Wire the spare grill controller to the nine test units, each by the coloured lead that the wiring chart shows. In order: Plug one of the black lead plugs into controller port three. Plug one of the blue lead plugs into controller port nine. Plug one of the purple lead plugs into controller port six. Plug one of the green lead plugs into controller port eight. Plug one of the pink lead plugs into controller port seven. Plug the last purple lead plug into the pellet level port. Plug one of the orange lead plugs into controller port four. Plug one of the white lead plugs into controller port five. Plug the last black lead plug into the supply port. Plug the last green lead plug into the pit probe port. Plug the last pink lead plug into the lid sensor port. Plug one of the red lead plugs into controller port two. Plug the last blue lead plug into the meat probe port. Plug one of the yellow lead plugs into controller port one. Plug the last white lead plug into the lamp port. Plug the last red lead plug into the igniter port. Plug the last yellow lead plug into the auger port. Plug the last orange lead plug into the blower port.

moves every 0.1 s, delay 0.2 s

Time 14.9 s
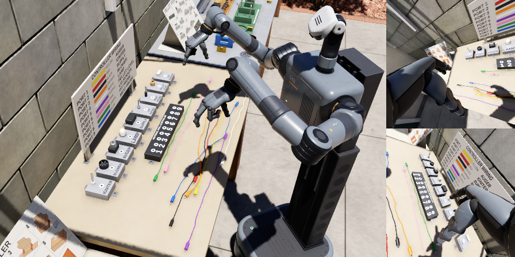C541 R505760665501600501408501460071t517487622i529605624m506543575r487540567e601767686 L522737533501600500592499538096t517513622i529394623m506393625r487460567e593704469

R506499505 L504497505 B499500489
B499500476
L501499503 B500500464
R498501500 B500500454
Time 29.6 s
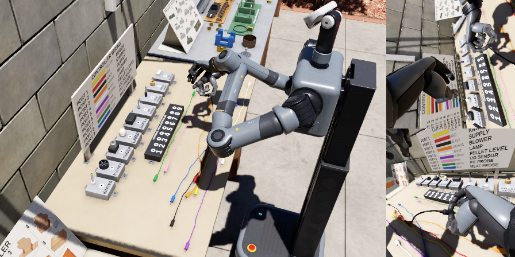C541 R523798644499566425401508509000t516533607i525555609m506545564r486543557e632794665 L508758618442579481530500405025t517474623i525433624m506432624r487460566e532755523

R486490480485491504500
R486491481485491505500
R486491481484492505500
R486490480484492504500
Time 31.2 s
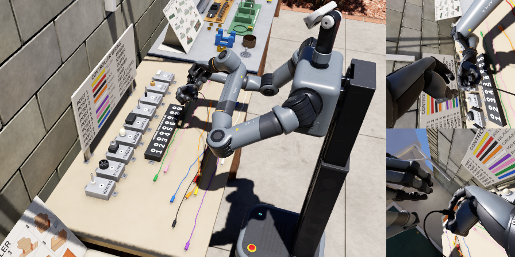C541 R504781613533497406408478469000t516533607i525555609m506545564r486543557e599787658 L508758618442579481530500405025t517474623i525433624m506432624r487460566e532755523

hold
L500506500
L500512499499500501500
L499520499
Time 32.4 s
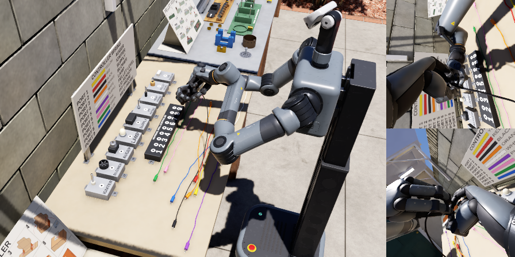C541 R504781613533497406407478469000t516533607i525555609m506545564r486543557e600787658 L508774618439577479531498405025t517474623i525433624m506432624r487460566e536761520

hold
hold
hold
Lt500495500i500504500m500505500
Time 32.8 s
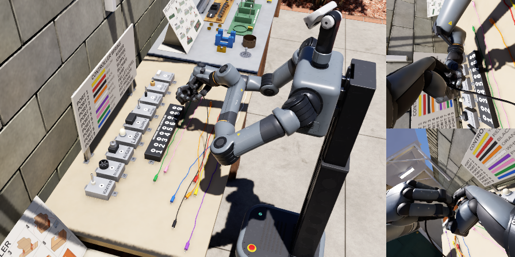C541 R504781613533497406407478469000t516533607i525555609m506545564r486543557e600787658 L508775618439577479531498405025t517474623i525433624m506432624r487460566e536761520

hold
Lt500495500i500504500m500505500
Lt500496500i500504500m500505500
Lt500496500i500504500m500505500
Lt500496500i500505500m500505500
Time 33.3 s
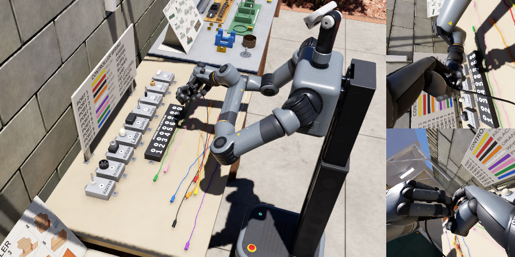C541 R504781613533497406407478469000t516533607i525555609m506545564r486543557e600787658 L508775618439577479531498405015t517469623i525437624m506438625r487460566e536761520

Lt500501500i500505500m500505500
Li500505500m500505500
Li500505500m500505500
Lt500494498i500501499m500501499
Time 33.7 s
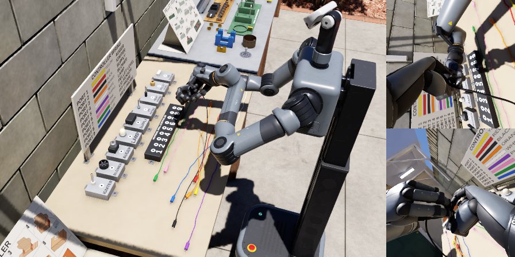C541 R504781613533497406407478469000t516533607i525555609m506545564r486543557e600787658 L508775618439577479531498405008t517468624i524442625m506444625r487460566e536761520

L500501499t501486496i500503498m500503497r500499498
Lt502480494i500506497m500505496r500500497
Li499508497m500507496r500500497
Li499509497r500500497
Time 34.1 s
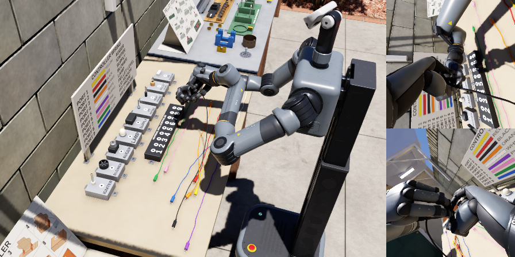C541 R504781613533497406407478469000t515533607i525555609m506545564r486543557e600787658 L508775618439577479531498405004t517465623i524443624m506446624r487460565e536761519

Lr500500497
Li499510496r500500497
Lr500500497
hold
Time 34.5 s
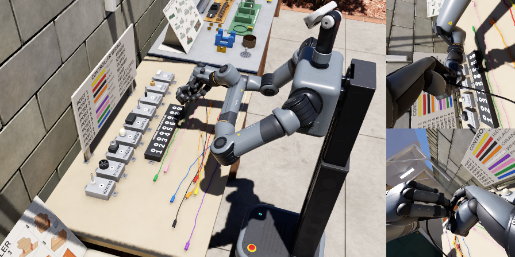C541 R504781614533497406407478469000t515533607i525555609m506545564r486543557e600787658 L508775618439577479531498405003t517464623i524442625m506446624r487460561e536761519

Lr500499498
hold
Rt504511495i499491495r500500499
Lm500506497r500499499
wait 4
Rt502506498i499495498
Rt500501500i500499500
Rt500499500i500501500
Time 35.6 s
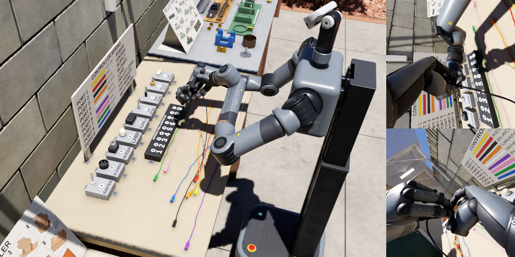C541 R504781613533497406407478469000t515533607i525555609m506545564r486543556e600787658 L508775618439577479531498405003t517464623i524443624m506446623r487458557e536761519

Rt500498500i500502500
Ri500502499
Rt501497500i500503500
Rt502494500i501508500m500499504r500499504
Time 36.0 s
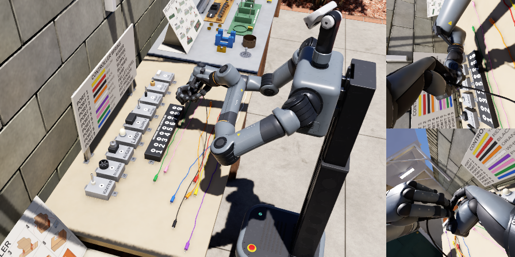C541 R504781613533497406407478469003t515531607i525556609m506545564r486543556e600787658 L508776618439577479531498405003t517464623i524443624m506446623r487458557e536761519

Rt503493500m500500506r500499505
Rm500500506r500499505
Rt502497500i500501500m500500506r500499505
Rm500499505r500499505
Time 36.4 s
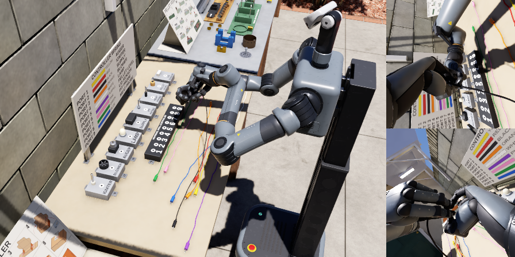C541 R504781613533497406408478469012t516526607i525564609m506544567r487542560e600787658 L508776618439577479531498405002t517464623i524443624m506446623r487458557e536761519

Rt501500500r500499504e500498504
R498502501t501501500m500500502 L502498500
R495504502t500502500 L503497501
R493505507 L504496502
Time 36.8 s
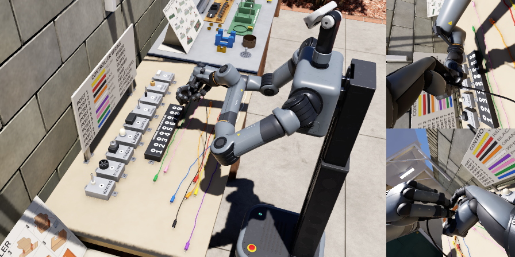C541 R504781613533497406407478469015t518523607i526565609m506544574r487540566e600787659 L508775618439577479531498405002t517464623i524443624m506446623r487458557e536761519

R491505516t499503500 L503496501t501488496m500504498r500499499
R490505521t499503500 L502497500t501491497i499508497m500503499
R491503522 L501498500
R494502516
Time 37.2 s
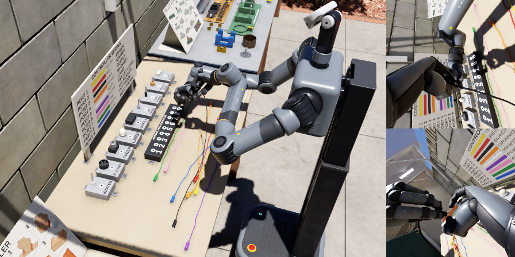C541 R501783617533497406407479469012t518525607i526565609m506544575r487540566e596784660 L510774618439577479531498405003t517464623i524443624m506446623r487458557e536761520

hold
hold
hold
hold
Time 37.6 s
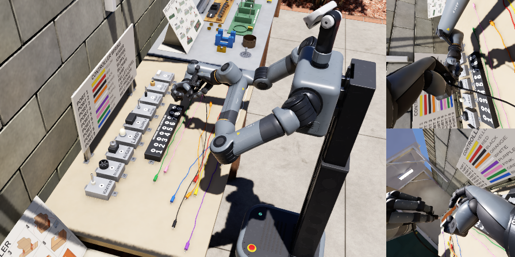C541 R498784624532497405407479469010t517528607i526565609m506544575r487540566e592780662 L510774619439577479531498405003t517464623i524443624m506446624r486457556e536761520

R503501500502501500500 L497500499501500498500
R506502500505503499500 L492501497502500496500
R512503501509506497500 L486503494503500494500
R517503500513507496500 L482504492504501492500
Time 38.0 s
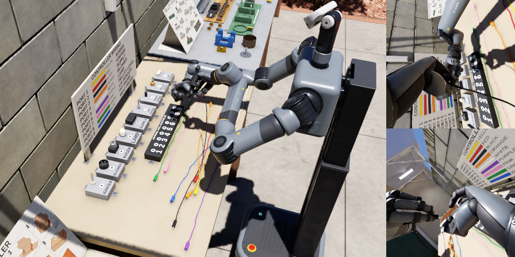C541 R499784624532498405407479469010t517528607i526565609m506544575r487540566e593781662 L510774618440577479531499405003t517464623i524443624m506446624r486457556e536761520

R520503499515508496500 L479505491504502490500
R521503499515509496500e539509518 L477505491504502489500
R521504499515509495500 L476505491505502489500t501489496i499509496m500504498
R520504498515509495500 L476505491505502489500t501487496i499510496m500505498
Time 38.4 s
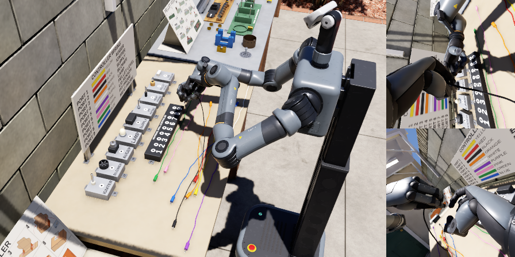C541 R505786624523514404404488476010t517528607i526565609m506544575r487540566e606787667 L502776615450585484530500405003t517464623i524443624m506446624r486457556e537761515

R520504498515509496500 L476506490505501490500t501485495i499511496
R521504498515508496500 L476506490505501490500i499510496
R521504498515508496500 L476508490505502489500i499511496m500506498
R520504498515509496500 L476510490505502489500t502487496i499510497m500505498
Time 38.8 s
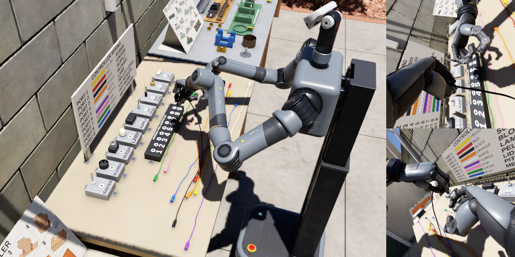C541 R513789624511535407401499488010t517528607i526565609m506544575r487540566e622788674 L493779612464593492528502404003t517464623i524443624m506446624r486457556e538760510

R520505498515509495500 L476513490505501490500t502485495i499511496m500506497
R520505497516508495500 L476515490505501490500
R520504497516508496500 L477516491505501489500
R519505498515509496500 L477516491505501490500
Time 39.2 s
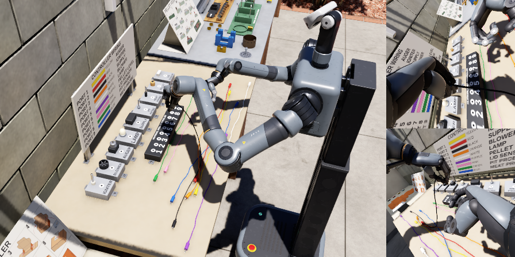C541 R522792623502555416400506502010t517528607i526565609m506544575r487540566e633786679 L483783608479598499526505404003t517464623i524443625m506447624r486457556e538760508

R519506498515509495500 L479518492504501491500
R519506497516509495500 L483521494503501493500
R518509498516509495500 L490524496502501496500
R518513498516509496500 L495526498501501498500
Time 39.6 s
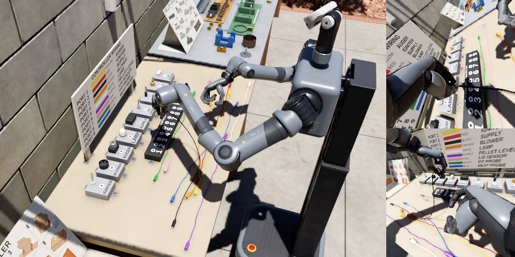C541 R531794623496573432402510517010t517528607i526565609m506544575r487540566e639786680 L473791604495600507525508404002t517464623i524444624m506447624r486457556e538760511

R517517497516508496500 L499527499
R517519497515508495500 L500527499
R516520497515509495500 L500526500
R516521497516509495500 L500524500
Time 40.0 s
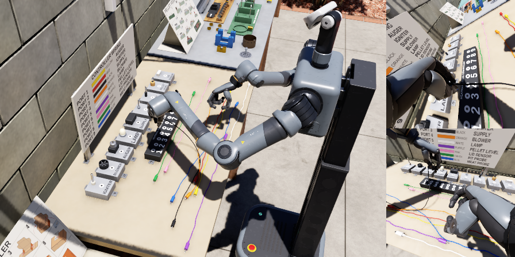C541 R538800622492588452406509532010t517528607i526565609m506544575r487540566e642787678 L471802603500600509524509403002t517464623i524444624m506447624r486457556e538762513

R515521497516509495500 L500520500
R515522497515509495500 L501517500
R513524497514508496500 L501512500
R510527498513507496500 L500507500
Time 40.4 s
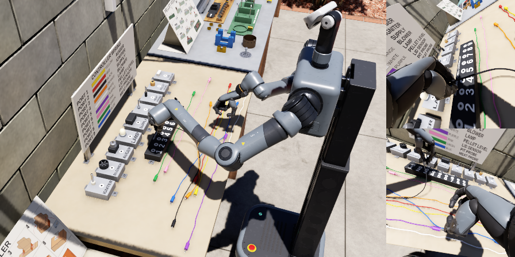C541 R546809622493597475412506546010t517528607i526565609m506544575r487540566e641789674 L471812603500600509524509403002t517464623i524444624m506447624r486457556e540766515

R505530498511506497500
R501531498509505497500 L500501500
R500525499506503498500 L500500500
R500516499504502499500
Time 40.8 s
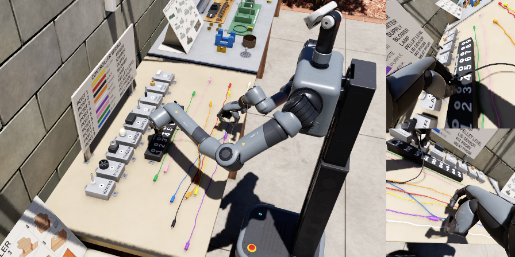C541 R550821622496600495417500556010t517528607i526565609m506544575r487540566e639792669 L471816603500600509524509403002t517464623i524444624m506447624r486457556e541767516

R501508500
hold
hold
hold
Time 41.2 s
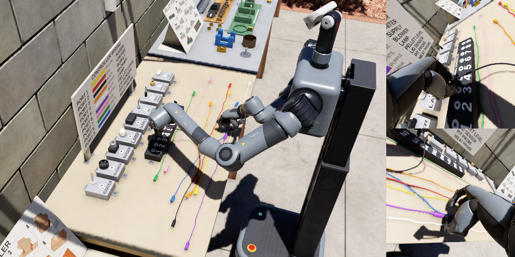C541 R550829622498600502419497559010t517528607i526565609m506544575r487540566e638793667 L471816603500600509524509403002t517464623i524444624m506447624r486457556e541767516

R499504498499500496500 L500501500500499501500t503484495m500505498
R498508495498500493500 L500502500
R497511493497500491500 L501503500500500501500
R498513493497499491500 L501504500t502490497i499509497m500502499
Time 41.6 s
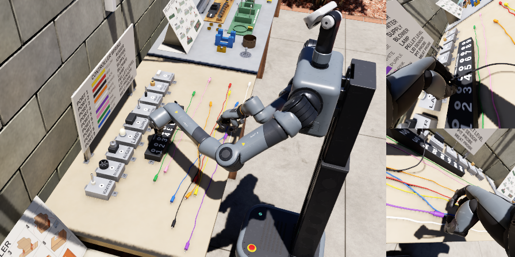C541 R550829622500600502419499559010t517528607i526565609m506544575r487540566e637794666 L471816603499600509525509404002t517464623i524444624m506447624r486457556e541767515

R499511496498499494500 L500503500
R500509499499500498500 L500502500
R500508500 L501503500
R500506500 L501504500
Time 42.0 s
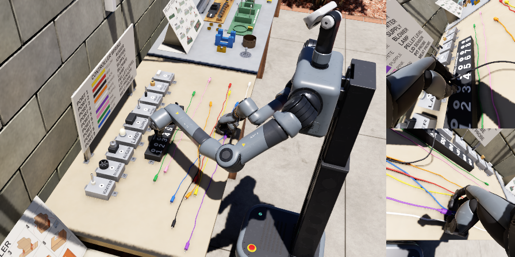C541 R550834619512599498420511559010t517528607i526565609m506544575r487540566e634795663 L471818603498600509525509403003t517464623i524443625m506446624r486457556e541768515

Re498499503 L500504500
R500502499 L500505500t502488496i499510496m500504498
Lt502486495i499511495
Lt502484494i499512495m500505497
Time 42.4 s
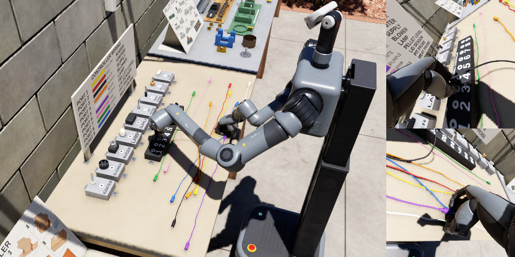C541 R550837619512599498420511559010t517528607i526564608m506544575r487540566e634795663 L471818603498600509525509404003t517464623i524443625m506446624r486457556e541768516

Ri500501501 Lm500505498
hold
Lt503483494i499512495m500505498
Ri500501502 L500506500t503482493i499513494m500506497
L500509499t503481493
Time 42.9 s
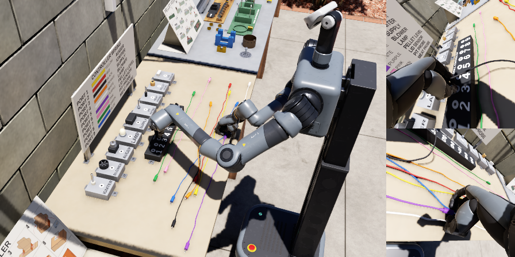C541 R550837619511599498420510559010t517528607i526564608m506544575r487540566e634795663 L471819603498600509525509404002t517464623i524443624m506447624r486457556e541768516

L500511499
R500502500 L500513498
Ri500501501 L500515498e501500499
L500517498
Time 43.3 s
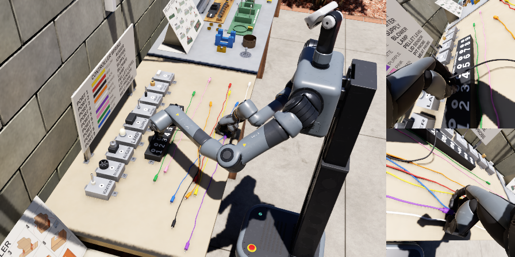C541 R550836619511599498420510559010t517528607i526565609m506544575r487540566e634795663 L471820603497600510525510404002t517464623i524443624m506447624r486457556e542768516

hold
L501513498t502481493i499511497m500508496
hold
hold
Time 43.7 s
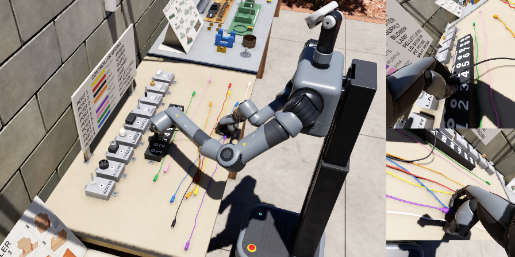C541 R550836619511599498420510559010t517528607i526565609m506544575r487540566e634795663 L471821603497599510525510404001t517463623i524443625m506447623r486457556e541768516

Rt500502500i500497500
Rt500505500i499494499
R499502500
Ri500495500
Ri500496500
Rt500496500i500495500
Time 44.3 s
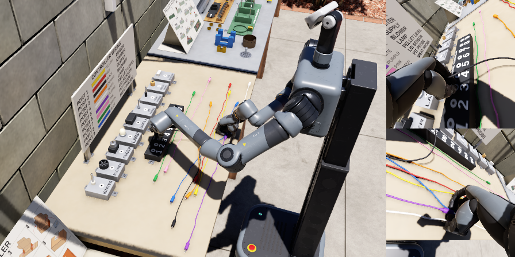C541 R550837619511599498420510559004t517532607i525560609m506544575r487540566e634795663 L471821603497599510524510404001t517463623i524443625m506447623r486457556e541768516

Ri499495500
Ri499495500
Ri499494500
Ri499494499
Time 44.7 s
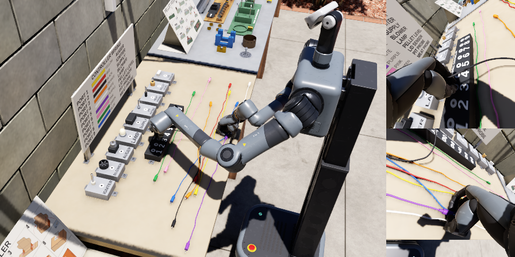C541 R550837619512599498420511559004t517529608i525556609m506544575r487540566e634795663 L471821603497599510524510404001t517463623i524443625m506447623r486457556e541768516

Ri499494498
Rt500502499i500497498
Rt501505499i500496497m500500499r500500499
Rt501505498i500495496m500500497r500500497
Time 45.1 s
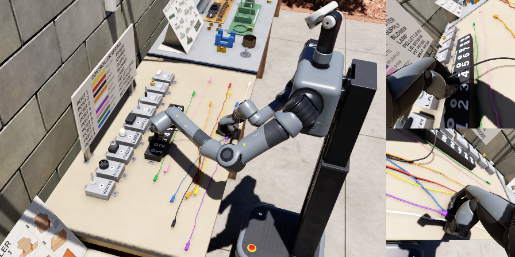C541 R550836619512599498420511559004t517528608i524552610m506544575r487540566e634795663 L471821603497599510524510404001t517463623i524443625m506447623r486457556e541768516

hold
R498502501t501505498i500493496m500500497r500500497
Rm500500497r500500497
hold
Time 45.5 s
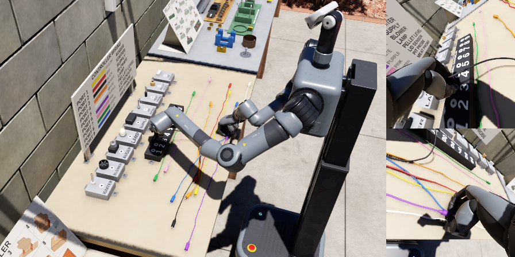C541 R550836619512599498420511559002t517530607i524553610m506544572r487540564e634795663 L471821603497599510524510404001t517463623i524443625m506447623r486457556e541768516

Rm500500497r500500497
hold
Rm500500497r500501498
hold
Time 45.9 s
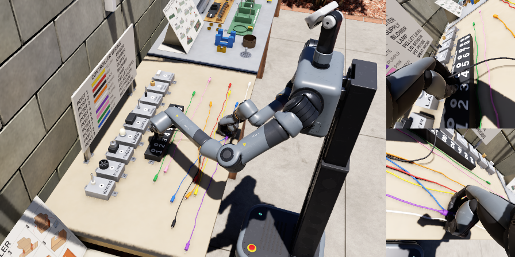C541 R550836619511599498420511559002t517530607i524553610m506544569r487540561e634795663 L471821603497599510524510404001t517463623i524443625m506447623r486457556e542768516

hold
hold
R498500501t501504499i500495497r500501500
Rt500501499i500502498m500500503r500500503
